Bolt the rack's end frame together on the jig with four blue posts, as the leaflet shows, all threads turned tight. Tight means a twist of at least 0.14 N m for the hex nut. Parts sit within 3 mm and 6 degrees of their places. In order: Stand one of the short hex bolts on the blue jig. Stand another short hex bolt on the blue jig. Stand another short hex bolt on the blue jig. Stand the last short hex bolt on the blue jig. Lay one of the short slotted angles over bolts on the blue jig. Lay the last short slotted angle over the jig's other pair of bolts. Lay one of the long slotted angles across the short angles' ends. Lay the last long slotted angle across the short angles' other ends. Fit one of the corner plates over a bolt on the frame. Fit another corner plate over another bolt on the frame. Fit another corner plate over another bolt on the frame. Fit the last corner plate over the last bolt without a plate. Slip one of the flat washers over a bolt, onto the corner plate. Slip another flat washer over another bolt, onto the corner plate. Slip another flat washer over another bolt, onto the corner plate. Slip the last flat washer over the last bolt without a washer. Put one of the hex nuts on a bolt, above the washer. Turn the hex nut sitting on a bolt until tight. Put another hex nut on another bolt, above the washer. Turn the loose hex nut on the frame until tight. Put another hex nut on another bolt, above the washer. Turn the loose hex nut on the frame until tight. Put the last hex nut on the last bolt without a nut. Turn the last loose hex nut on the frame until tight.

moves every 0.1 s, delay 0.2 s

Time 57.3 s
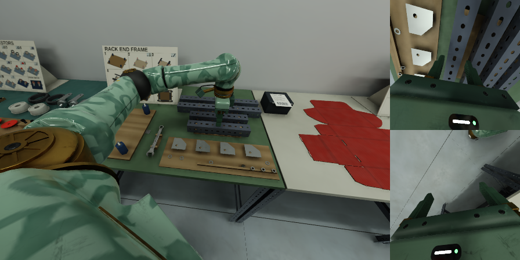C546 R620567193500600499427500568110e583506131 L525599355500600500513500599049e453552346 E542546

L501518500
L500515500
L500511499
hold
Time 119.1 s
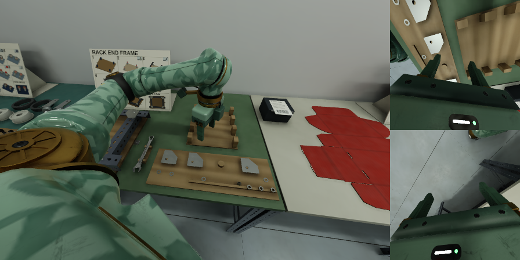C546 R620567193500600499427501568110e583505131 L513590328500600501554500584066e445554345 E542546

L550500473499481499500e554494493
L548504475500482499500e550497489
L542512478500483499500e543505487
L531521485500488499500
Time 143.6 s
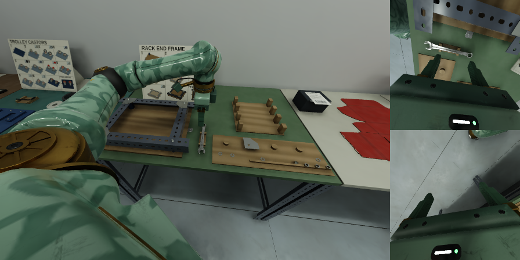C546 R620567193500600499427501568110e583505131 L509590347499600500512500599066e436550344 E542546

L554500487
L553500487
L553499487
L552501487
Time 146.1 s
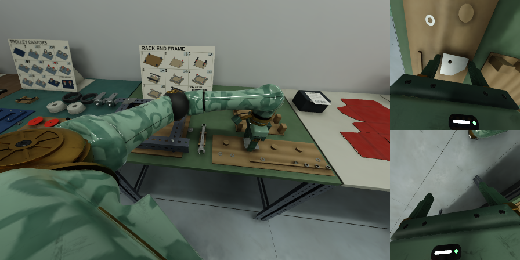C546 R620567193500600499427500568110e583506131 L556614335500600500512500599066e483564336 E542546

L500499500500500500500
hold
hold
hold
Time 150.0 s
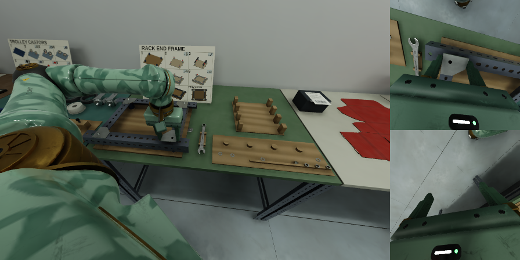C546 R620567193500600499427500568110e583506131 L476598329500600500401500512057e403543329 E542546

L500506500
L500506500
hold
hold
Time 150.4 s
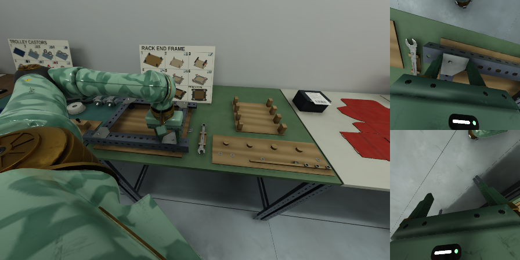C546 R620567193500600499427500568110e583506131 L476601329500600500401500512057e403543329 E542546

hold
L499501500500500500510
L499501500500500500509
hold
hold
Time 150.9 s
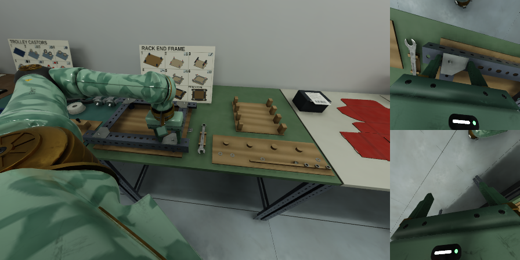C546 R620567193500600499427500568110e583506131 L476602329500600500401500512067e403543329 E542546

L500496499
L502486499500501500500
L511476499500503500500
L524471497500505500500
L538476495500509500500
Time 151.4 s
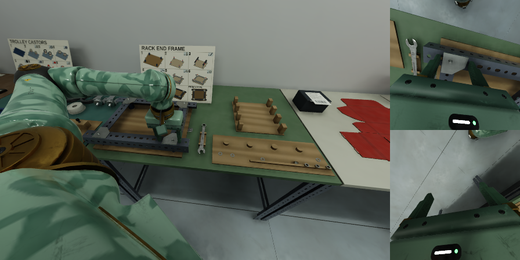C546 R620567193500600499427500568110e583506131 L476599329500600500401500512066e403543329 E542546

L549487495500511500500
L555495494500512500500
L556499493500513500500
L556500493500513499500
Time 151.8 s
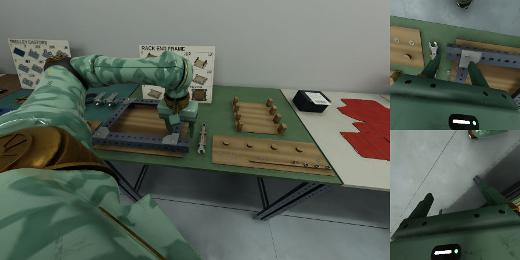C546 R620567193500600499427501568110e583506131 L490590327500600500403500523066e419540339 E542546

L556500493500513499500
L550506494500512499500
L539518496500509499500
L524528498500505499500
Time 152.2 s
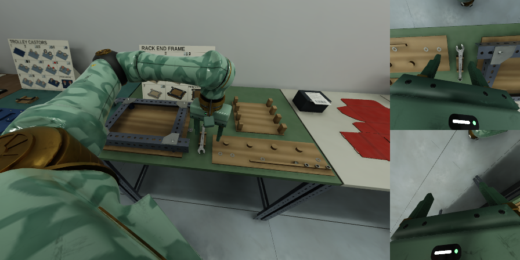C546 R620567193500600499427501568110e583505131 L514590324499600500409499541066e445539346 E542546

L511532500
L503531500
L499526500
L499517500
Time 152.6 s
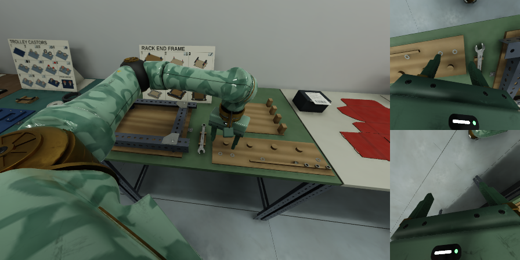C546 R620567193500600499427500568110e583505131 L525600323499600500413499549066e457546346 E542546

L499508500
hold
hold
hold
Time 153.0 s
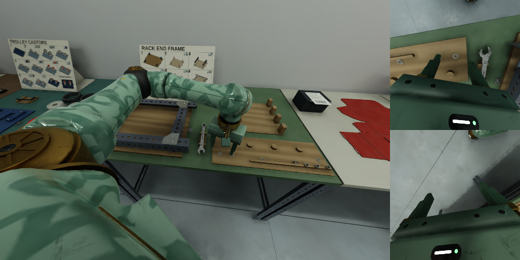C546 R620567193500600499427500568110e583506131 L525608323500600500413500549066e456550346 E542546

hold
L499506501500501500460
L499513502500501500460
L499517501500500500460
L500517501
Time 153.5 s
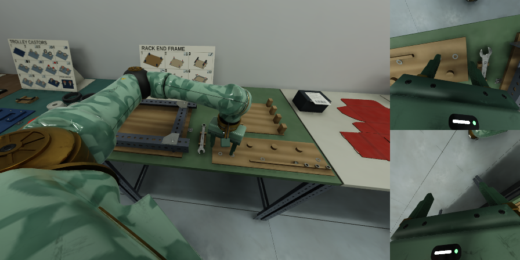C546 R620567193500600499427500568110e583506131 L525609323500600500413500549064e456551346 E542546

L500514500
L500509500
L499504500
hold
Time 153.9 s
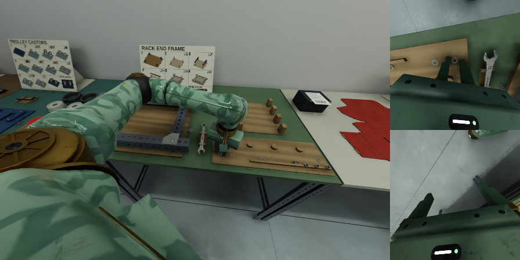C546 R620567193500600499427500568110e583506131 L525615324500600500413500549024e456555345 E542546

hold
hold
L499501500500500500497
hold
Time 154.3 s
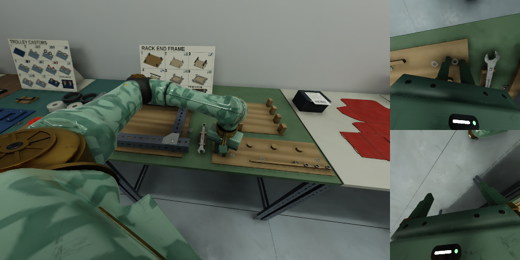C546 R620567193500600499427500568110e583506131 L525616324500600500413500549023e456556345 E542546

L500501500500500500497
hold
L500501500501500500497
hold
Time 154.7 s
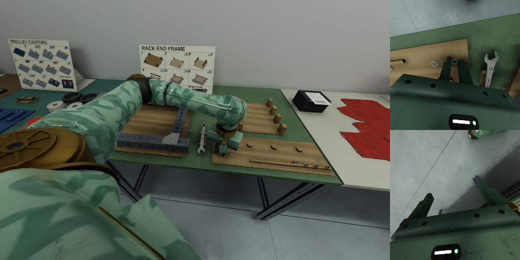C546 R620567193500600499427500568110e583506131 L525616324500600500413500549017e456556345 E542546

L499502500500500500497
hold
hold
hold
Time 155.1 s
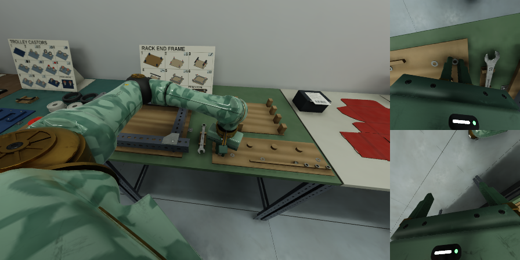C546 R620567193500600499427500568110e583506131 L525616324500600500413500549014e456556345 E542546

L500491500
L500479499
L500462499
L498452501
L494448509
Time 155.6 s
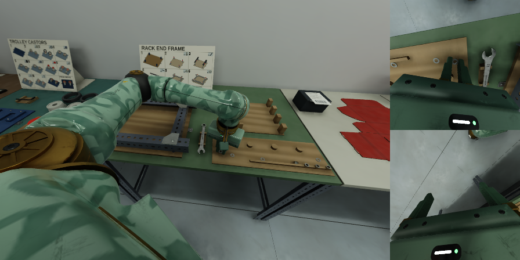C546 R620567193500600499427500568110e583505131 L525610324500600500413500549014e456553345 E542546

L488452519
L480468533
L474484543500500500500
L470494549
